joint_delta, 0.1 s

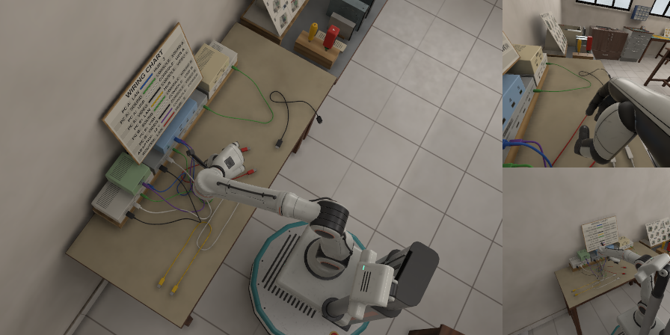R joints -11 9 102 -73 93 118, 612 -79 127, 41 -17 -90, -39 -92 0, 13, tips 24 42 154, 24 92 157, 9 62 105, -14 57 94, -30 55 84. Torso joints 375. Base. Camera 233 501 1973, 13 -31 -94, -85 -52 6

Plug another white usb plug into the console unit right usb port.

R484540465487592538499t499500501i500500500m500501500r500500500l500500500 B500500500
